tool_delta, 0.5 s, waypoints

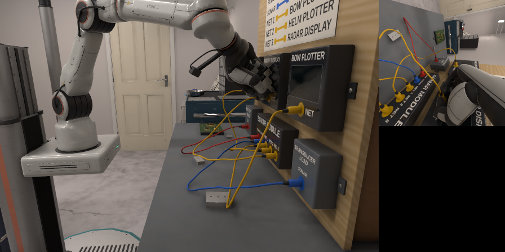R 224 90 714, 74 67 -7, -1 11 99, 2, tips 26 49 154, 26 81 156, 9 64 89, -14 61 80, -31 59 72. Base. Camera 1175, 0 23 97, 100 1 0

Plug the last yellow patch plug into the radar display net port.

R500500494500500500506t500495500i500504500m500500500r500500500l501500499 B500500500
